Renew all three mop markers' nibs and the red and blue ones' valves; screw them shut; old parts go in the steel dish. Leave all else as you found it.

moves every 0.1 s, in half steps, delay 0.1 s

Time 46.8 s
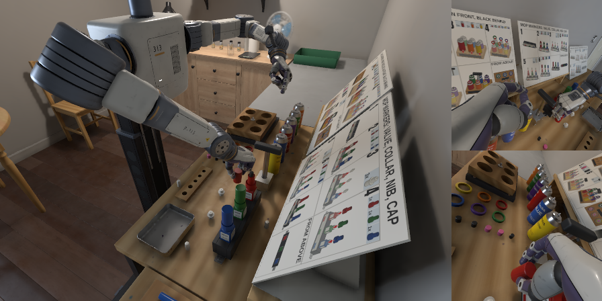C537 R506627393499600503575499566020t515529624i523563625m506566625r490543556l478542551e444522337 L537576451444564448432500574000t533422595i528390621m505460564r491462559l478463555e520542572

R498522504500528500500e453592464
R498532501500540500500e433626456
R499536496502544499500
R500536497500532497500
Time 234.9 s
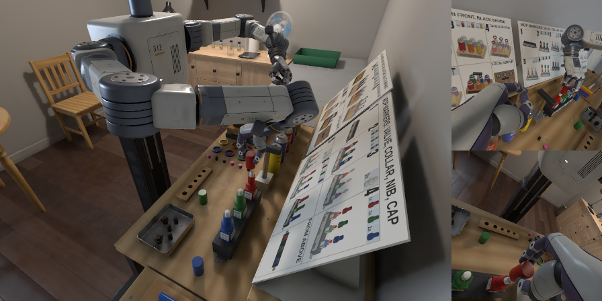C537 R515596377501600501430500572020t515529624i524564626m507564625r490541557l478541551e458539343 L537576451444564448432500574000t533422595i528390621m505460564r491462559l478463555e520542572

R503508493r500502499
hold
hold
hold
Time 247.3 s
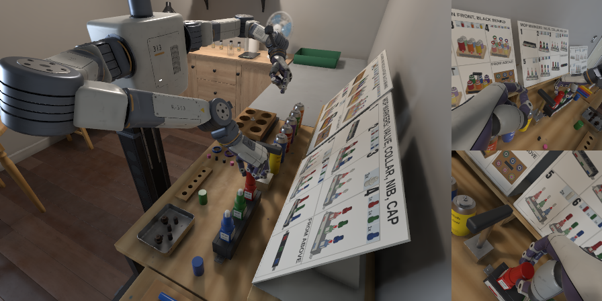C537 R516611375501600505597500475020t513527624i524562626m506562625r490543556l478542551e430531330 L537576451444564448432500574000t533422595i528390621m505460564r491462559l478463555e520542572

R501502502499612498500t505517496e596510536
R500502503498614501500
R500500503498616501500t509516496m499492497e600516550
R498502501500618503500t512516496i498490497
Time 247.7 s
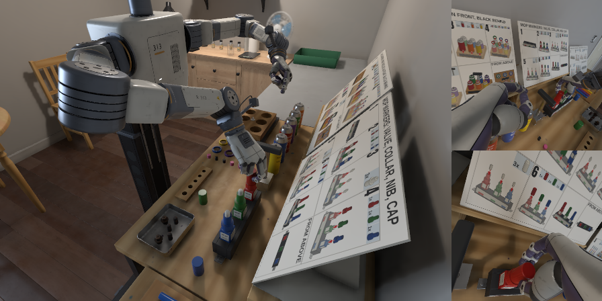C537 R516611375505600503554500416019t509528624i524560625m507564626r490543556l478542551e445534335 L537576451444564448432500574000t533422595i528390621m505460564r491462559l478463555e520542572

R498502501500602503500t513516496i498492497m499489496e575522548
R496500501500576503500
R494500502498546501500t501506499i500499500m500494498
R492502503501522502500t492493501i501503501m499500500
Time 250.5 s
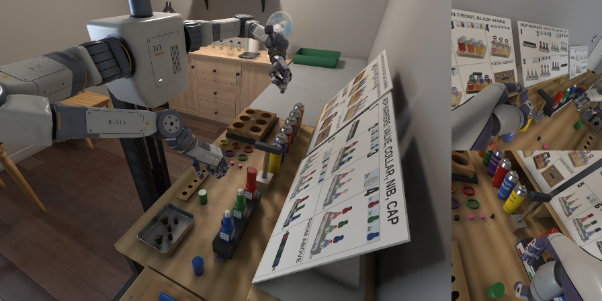C537 R484615379500600501597500525036t515521624i524573625m506572625r490540566l479539559e399535327 L537576451444564448432500573000t533422595i528390621m505460564r491462559l478463555e520542572

R477536499500440500500e510482500
R480536499497442500500e519492499
R483542500499442498500e517512496
R484544501499444498500e517532496
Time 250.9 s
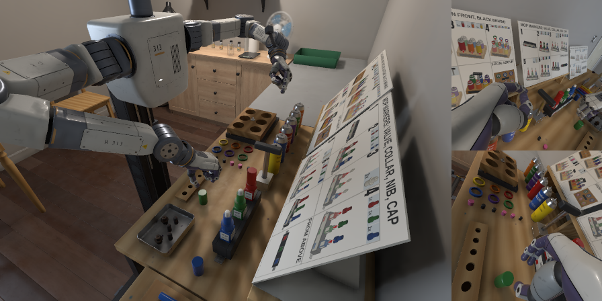C537 R479624379500600500576500564036t515521624i524573625m506572625r490540566l479539559e401534327 L537576452444564448432500573000t533422595i528390621m505460564r491462559l478463555e520542572

R491538501500452500500e514540495
R494530502500464500500e510540498
R498518501500478500500e509524499
hold
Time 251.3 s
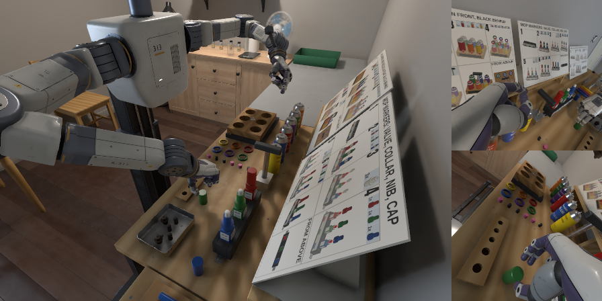C537 R478630379500600500559500581036t515521624i524573625m506572625r490540566l479539559e403539327 L537576451444564448432500573000t533422595i528390621m505460564r491462559l478463555e520542572

hold
hold
R499512498
R497524500
R497532500e504520499 Le500498500
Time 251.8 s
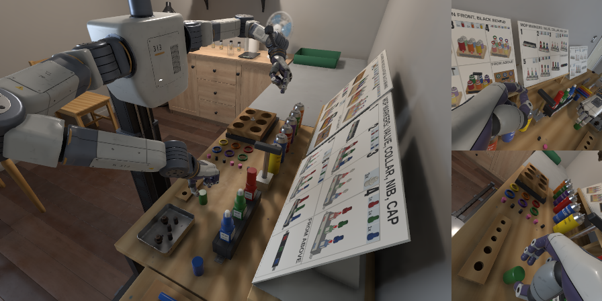C537 R478630379500600500557500582036t515521624i524573625m506572625r490540566l479539559e403541327 L537576451444564448432500574000t533422595i528390621m505460564r491462559l478463555e520542572

R500530500e503524500
R500526500
R500518500
R500510500e498512501
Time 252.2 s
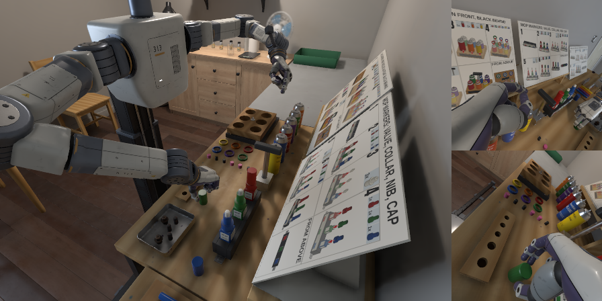C537 R477636379500600500557500582036t515521624i524573625m506572625r490540566l479539559e405544327 L537576451444564448432500573000t533422595i528390621m505460564r491462559l478463555e520542572

Rt500504500i500496500m500495500e493510500
hold
Ri500496500m500495500
R500500500t500503500i500496500m500495500
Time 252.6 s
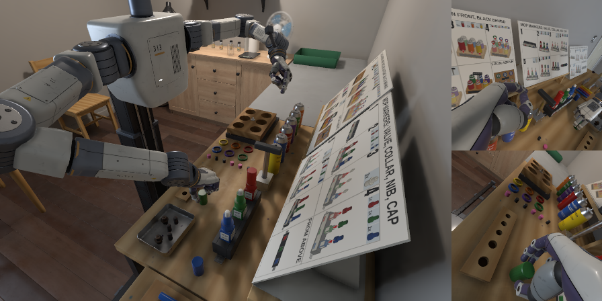C537 R477638379500600500557500582030t515524624i524569625m506569625r490540566l479539559e404546327 L537576451444564448432500574000t533422595i528390621m505460564r491462559l478463555e520542572

Rt500503500i500496500m500495500
Ri500496500m500495500
R500498500500498500500t500498500i500496500m500500499
R502480499500494500500i500496500m500501499
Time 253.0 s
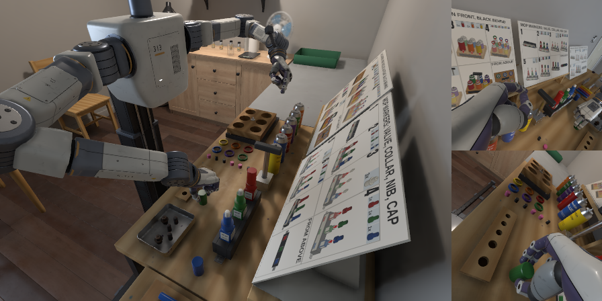C537 R477638379500600500557500582023t515526624i524565625m506564626r490540566l479539559e404546327 L537576451444564448432500574000t533422595i528390621m505460564r491462559l478463555e520542572

R507458493500486500500i500495500
R523434481500466500500t500507499i500499500m500497500
R543416467500444500500t501513498i499499499m500494499r500500497l500500497
R562402457500420500500t501511498m500495499l501500497
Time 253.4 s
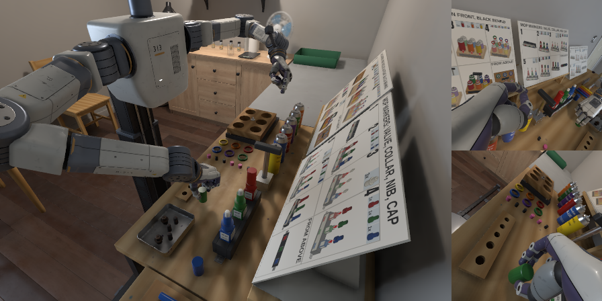C537 R479631377500600500548500588024t515524624i524562626m506564625r490540566l479539559e404545327 L537576451444564448432500574000t533422595i528390621m505460564r491462559l478463555e520542572

R574394449501402502500t501509498i499496498m500495498r500500497e615468508
R579392445501392502500t501510498i499494498m500494498r500500497l501501498e639464518
R582394443498394501500t501512497i499493498m499493497l501500498e645462530
R577408446498406501500t501514496i499493498m499493497r500500497l500500498e634470538
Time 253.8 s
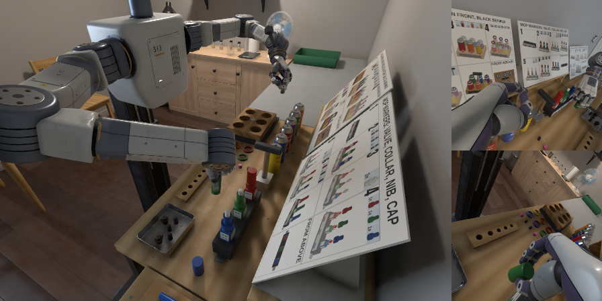C537 R492611368501600500490500600021t515527624i523563625m507563625r490540562l479540556e422539328 L537576451444564448432500573000t533422595i528390621m505460564r491462559l478463555e520542572

R569430452498424501500t501516496i499492498m499492497r500501497l500500498e615474542
R551466465500448503500l500500498
R534494476498468501500r500501498l500501498
R515510487498486501500r500501498
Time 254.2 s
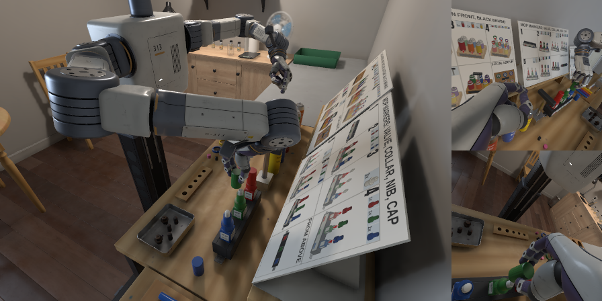C537 R505597359501600501441500581020t515527624i524563625m505562625r490540559l479540553e444535335 L537576452444564448432500574000t533422595i528390621m505460564r491462559l478463555e520542572

Rt501513497i499494498m501494498l500501499
Rt500510497i499495498m501495498r500501499l500501499
Rr499501499
Rr499501499
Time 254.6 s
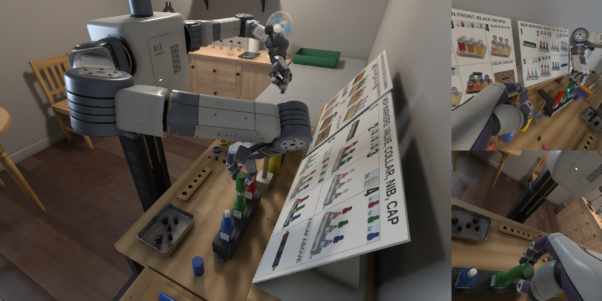C537 R507598357500600500437500577021t515527624i524563625m506563625r490541557l478541551e447535336 L537576451444564448432500574000t533422595i528390621m505460564r491462559l478463555e520542572

R501502502497498500500r500501499
R500504503495498496500
R498508504495496493500
R497514502497494495500
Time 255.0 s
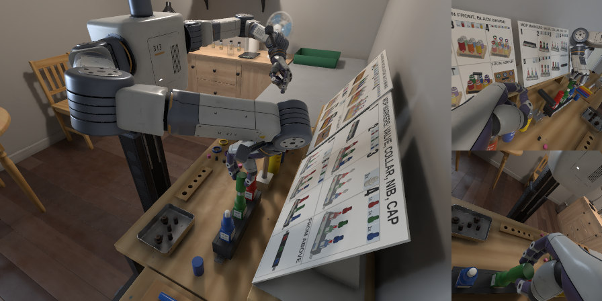C537 R507599357502600498436502577021t515527624i523563625m507563625r490543556l478542551e447535336 L537576451444564448432500574000t533422595i528390621m505460564r491462559l478463555e520542572

R498522501499484498500
R500528500500474500500
R502530499501468502500
R502530499500466500500
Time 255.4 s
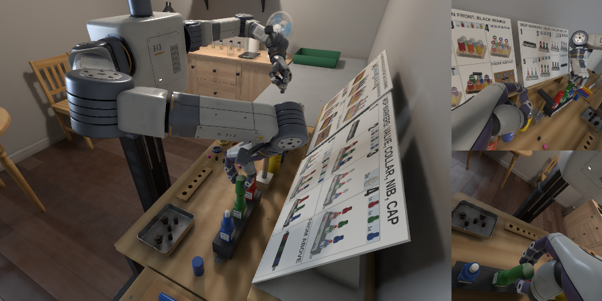C537 R506602357503600498429504570021t515527624i523563625m507563625r490543556l478542551e448537337 L537576451444564448432500573000t533422595i528390621m505460564r491462559l478463555e520542572

R500528500500466500500e524504513
R498534501500464500500t501514497
R500534500498468501500t501516496m499495498
R500528497498472501500t501519495i499495499m499494498
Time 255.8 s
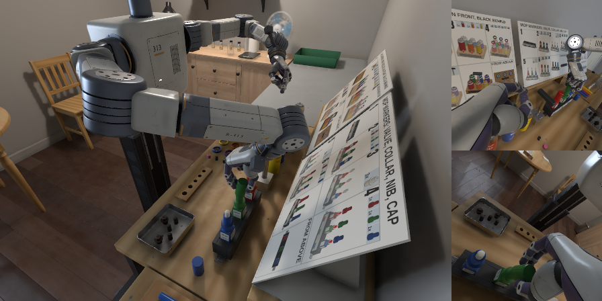C537 R507606358504600499415504552022t515525624i523562624m506562624r490543556l478542551e452538339 L537576452444564448432500573000t533422595i528390621m505460564r491462559l478463555e520542572

R498524497498480501500t501519495
Rt501513497i499493498
Rt501509498i499493498
hold
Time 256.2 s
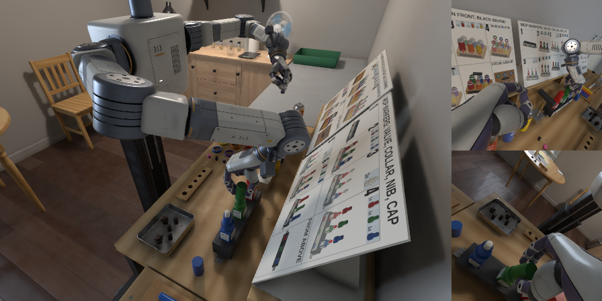C537 R507610357504600499408504539021t515527624i523564625m506563625r490543556l478542551e454539340 L537576451444564448432500573000t533422595i528390621m505460564r491462559l478463555e520542572

hold
Rt502510498
hold
R500498500501520502500
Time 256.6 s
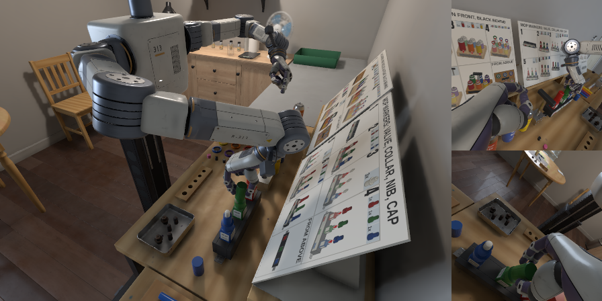C537 R507610357504600499408504539021t515526624i523563625m506562625r490543556l478542551e454539340 L537576451444564448432500573000t533422595i528390621m505460564r491462559l478463555e520542572

R500500500500548500500
R500500500500580500500e464502479
R500500500502602499500
R500500500502616499500t502512497i499493498
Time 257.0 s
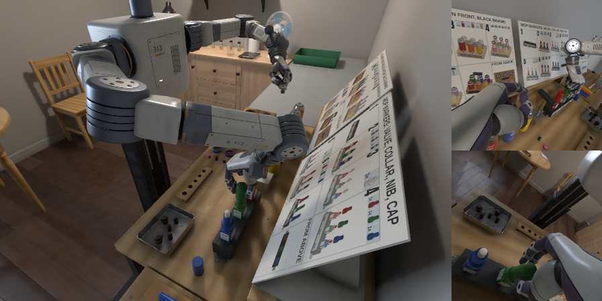C537 R507610358503600497423504563021t515526624i523563625m506562625r490543556l478542551e450540338 L537576452444564448432500573000t533422595i528390621m505460564r491462559l478463555e520542572

R498500501502622499500t501514497i499492498m500492497e412500461
R500500500500624500500t502515496i499491497
R500498500502622499500
R500500500502622499500m500492496e402488475
